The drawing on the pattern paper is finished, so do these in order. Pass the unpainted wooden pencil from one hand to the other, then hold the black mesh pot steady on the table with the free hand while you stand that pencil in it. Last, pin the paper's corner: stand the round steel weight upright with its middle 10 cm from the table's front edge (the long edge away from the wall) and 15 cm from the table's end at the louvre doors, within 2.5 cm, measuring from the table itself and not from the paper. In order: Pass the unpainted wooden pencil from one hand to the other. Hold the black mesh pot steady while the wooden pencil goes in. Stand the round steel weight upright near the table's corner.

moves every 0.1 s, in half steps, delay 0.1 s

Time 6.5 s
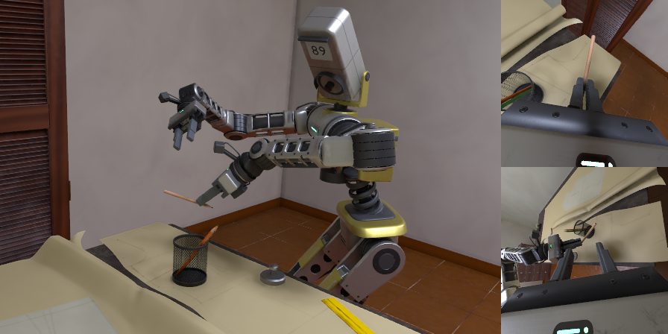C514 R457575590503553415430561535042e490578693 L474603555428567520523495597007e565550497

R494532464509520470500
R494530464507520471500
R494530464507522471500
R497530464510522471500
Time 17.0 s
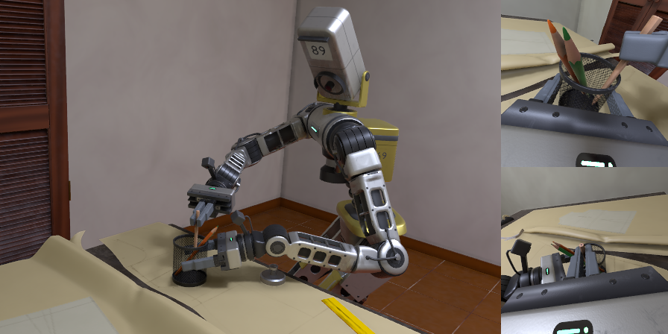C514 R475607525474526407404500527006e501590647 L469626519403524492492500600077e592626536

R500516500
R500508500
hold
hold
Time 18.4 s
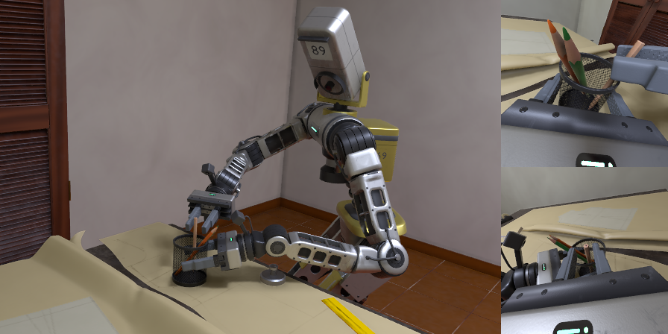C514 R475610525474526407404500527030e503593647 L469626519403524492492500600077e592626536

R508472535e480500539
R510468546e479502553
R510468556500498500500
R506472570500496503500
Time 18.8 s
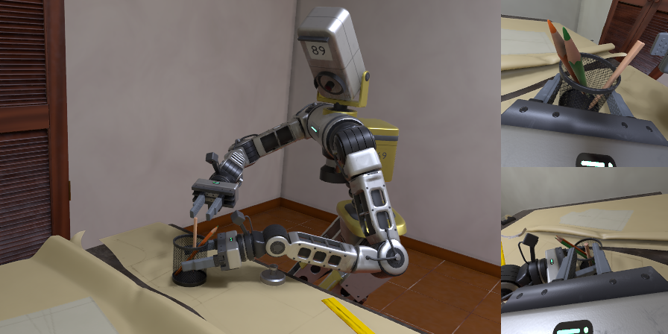C514 R476604532474526407404500527030e499593655 L469626519403524492492500600077e592626536

R500478580501494504500
R497486588501492504500
R495490595501492504500e478472600
R493490599501492504500e484462604
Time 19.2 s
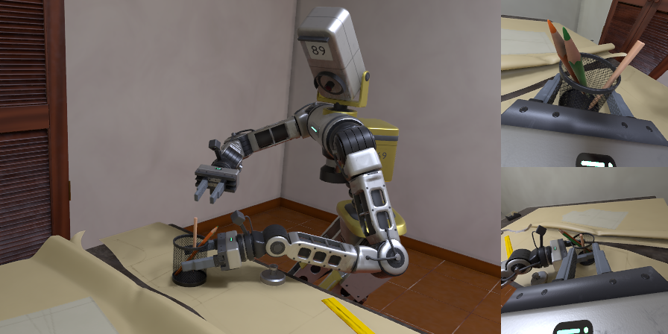C514 R477599552478526406403497522030e494592673 L469627519403524492492500600077e592626536

R493490599502492506500e490454601
R493492596502492506500e497450598
R493494593501492504500e503442593
R495492579501492504500e508444576
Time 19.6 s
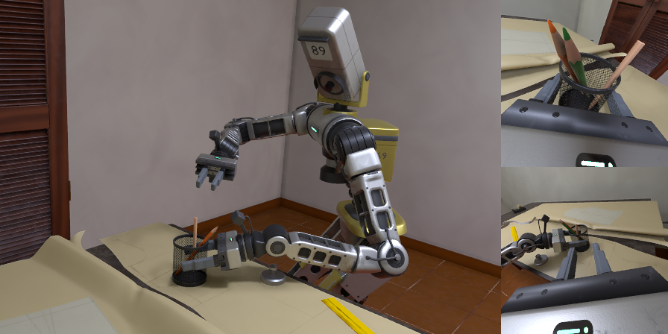C514 R475597573482526405402493517030e492583695 L469626519403524492492500600077e592626536

R495494561e509452555
R496498537e505464532
R498500517500498500500e502480512
Re500490503
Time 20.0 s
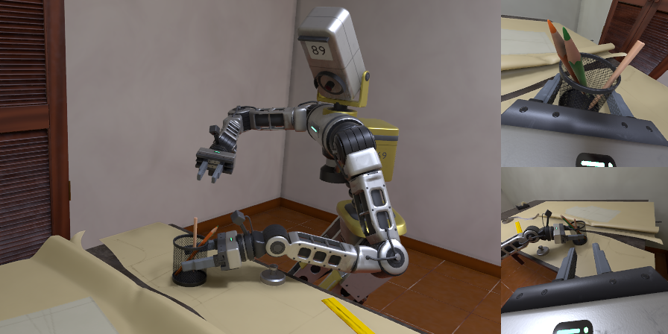C514 R475596585484526405401491514030e493573708 L469626519403524492492500600077e592626536

R498500501
hold
hold
L500500500500500500533
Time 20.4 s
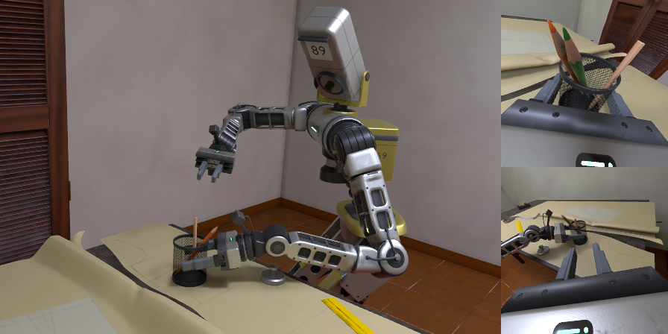C514 R475596585485526405401491514030e493572708 L469626519403524492492500600077e592626536

hold
hold
hold
L506500501
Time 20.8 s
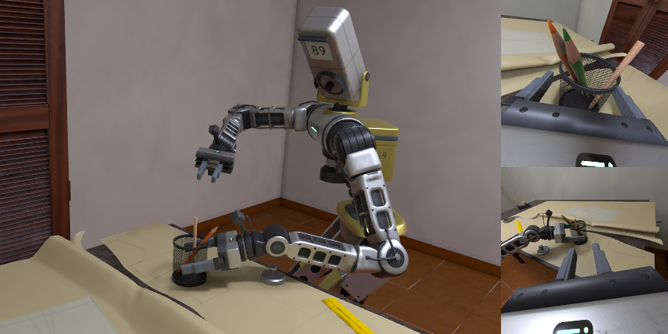C514 R475596585485526405401491514030e493572708 L469626519403524492492500600110e592626536

L514496501
L528490503
L544486503
L555484504500502497500
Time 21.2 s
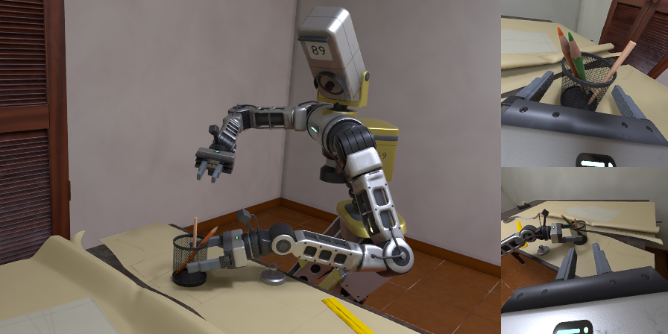C514 R475596585485526405401491514030e493572708 L474625520403524492492500600110e595625536

L561484502
L557490497499504493500
L546500493497506484500
L537510488497510477500e530442452
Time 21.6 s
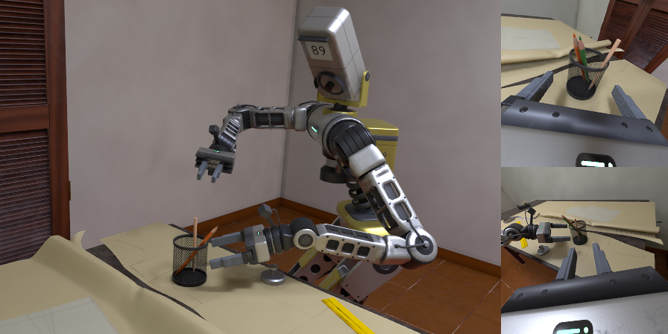C514 R475596585485526405401491513030e493572708 L486622520404529495494501600110e608618535

L532516482497512471500e519432438
L533516481498512468500e512428439
L539514481498514466500e510436453
L546508483498514466500e513456474
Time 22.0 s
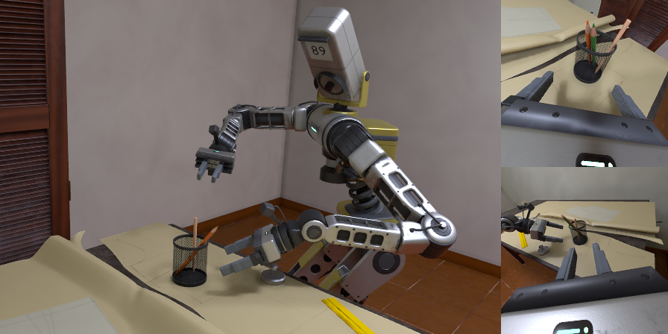C514 R475596585485526405401491514030e493572708 L494625516413549502504503600110e613604524

L554502484496514467500e510482497
L562496493498514468500e512500511
L569492506498514468500e514508517
L575490519497512471500e514518527
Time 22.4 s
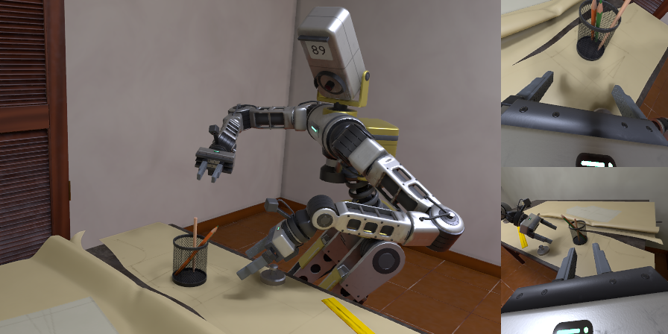C514 R475596585485526405401491514030e493572708 L506625514428569510515502599110e616598522

L579484536497512474500e513530538
L572484544498510476500e509534539
L558486540499506480500e507520528
L540490527499504486500e510508515
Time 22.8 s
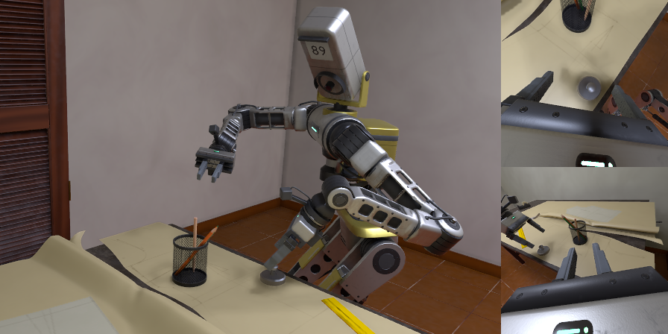C514 R475596585485526405401491514030e493572708 L523622521443581513524501597110e619604529

L523496515e502508512
L508498506500502497500e497510505
hold
hold
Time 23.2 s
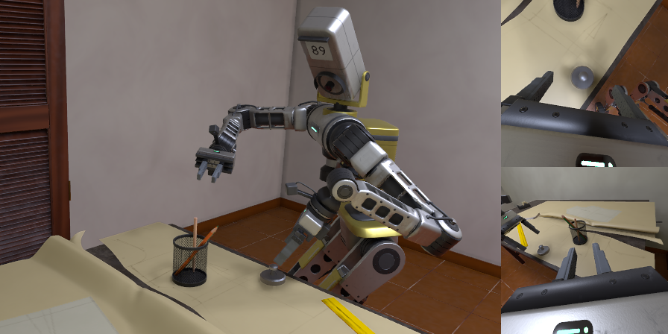C514 R475596585485526405401491514030e493572708 L527621524448584514526500597110e619606532

hold
L496510501500500500460
L490522503500500500460
L484536505500500500460
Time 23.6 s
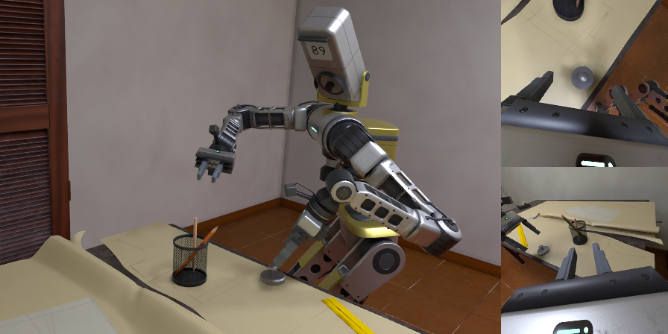C514 R475596585485526405401491514030e493572708 L526622525448584514526500597095e619606532

L481546505500500500476
L483542504
L485530504
L490518503
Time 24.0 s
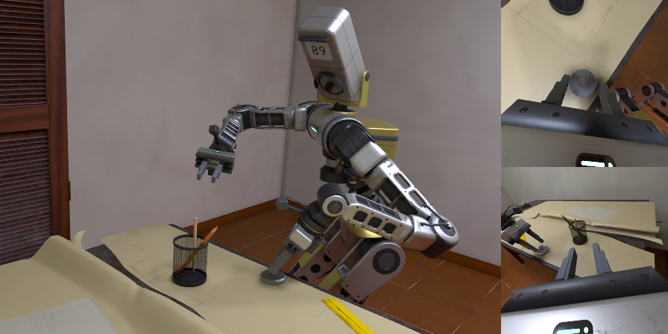C514 R475596585485526405401491514030e493572708 L522631526448584514526500597055e618608532

L496510501
hold
L500502500
hold
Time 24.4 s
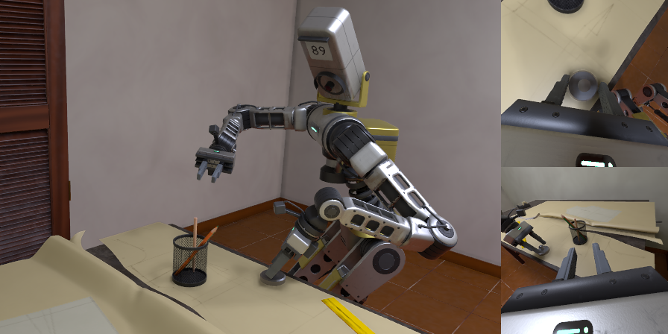C514 R475596585485526405401491514030e493572708 L521633526448584514526500597055e617608533

L500500500
L500500500500500500460
L500500500500500500460
L500500500500500500460
L500500500500500500479
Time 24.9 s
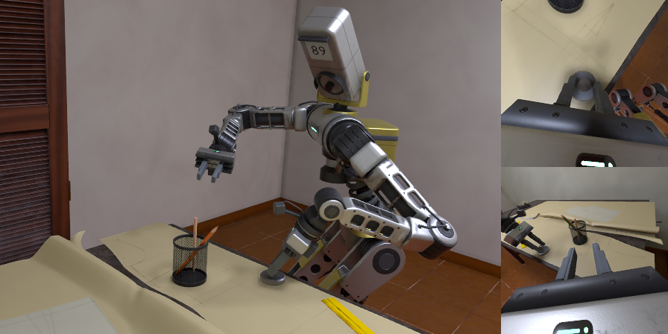C514 R475596585485526405401491514030e493572708 L521633526448584514526500597021e617608533

L500498500
L500494500
L498486501
L491474508
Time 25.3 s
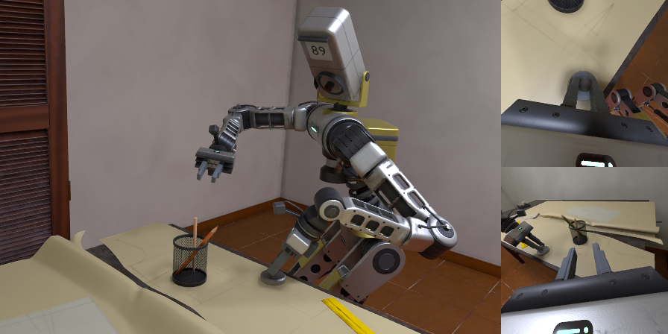C514 R475596585485526405401491514030e493572708 L521633526448584514526500597021e617608532

L481468518500502500500
L464466532500506500500
L448468547500508503500
L436474555500510503500
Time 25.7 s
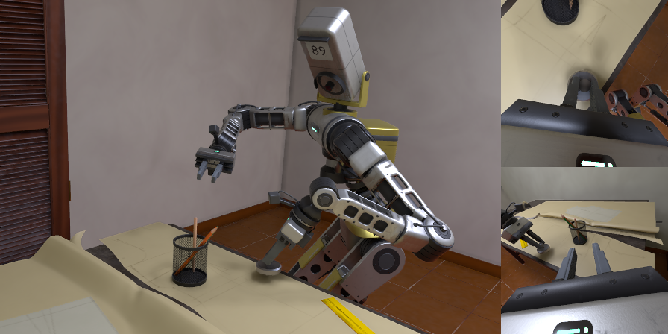C514 R475596585485526405401491514030e493572708 L517627530449584515528500596021e612608526

L430480557501510502500
L426484558500510500500
L425486556500512500500
L428492551501512502500
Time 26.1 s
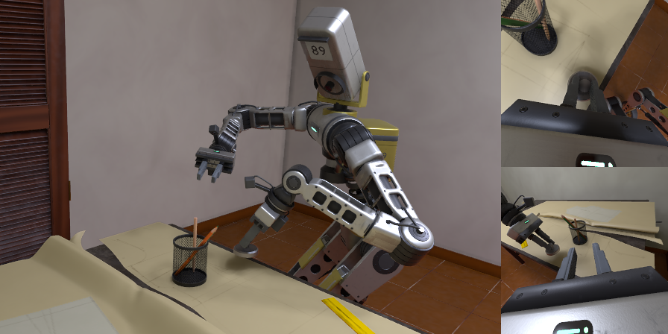C514 R475596585484526405401491514030e493572708 L502623542449584519535500594021e594604512

L431496546501510502500e408470469
L432500540501508502500e409494489
L428504538501508502500e411520511
L426508539501510502500e412540528
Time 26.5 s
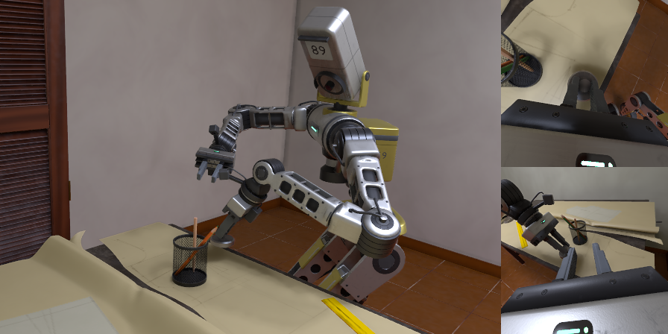C514 R474596585484526405401491514030e493572708 L487623552451584522542500591021e573597504

L420512542501510502500
L420518542501510502500
L421520539500512503500
L433520532500510503500
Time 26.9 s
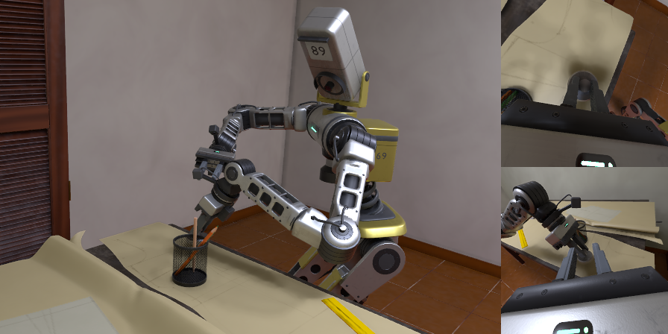C514 R474596585484526405401491514030e493572708 L472625559453584526547500588021e554606511

L451520522501506502500
L472520513
L488518507500502500500
L497512503
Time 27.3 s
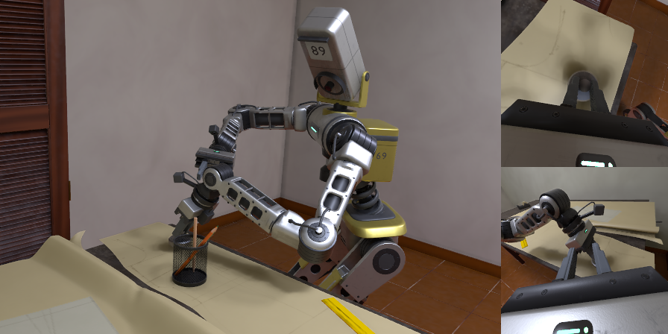C514 R474596585485526405401491514030e493572708 L459631565454584528552500585021e545609518

L500506500
L500502500
L500500500
hold
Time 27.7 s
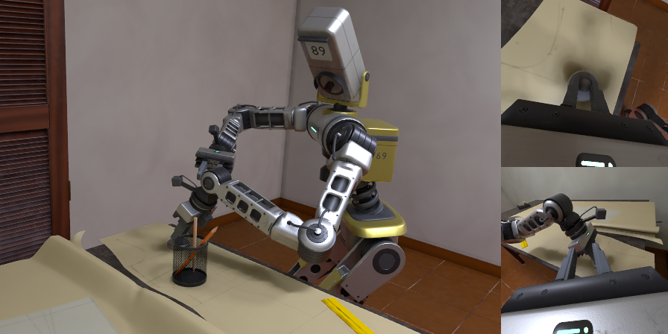C514 R475596585485526405401491514030e493572708 L459633566454584528553500585021e545610519

hold
L500502500500500500539
hold
hold
hold
